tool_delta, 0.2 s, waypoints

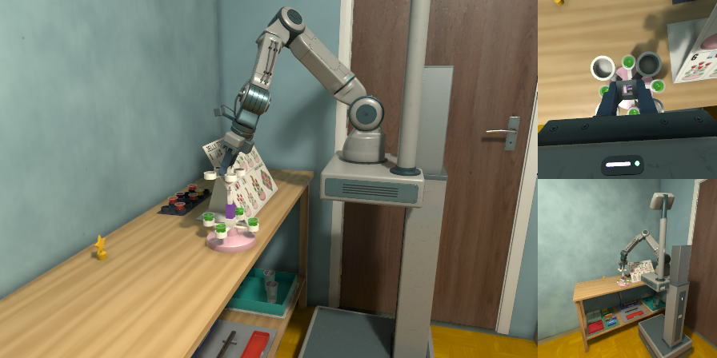R -129 295 1154, -41 91 13, 32 1 95, 25. Base. Camera 525, 0 27 96, 100 0 0

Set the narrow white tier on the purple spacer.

R469501484500500498475 B500500500
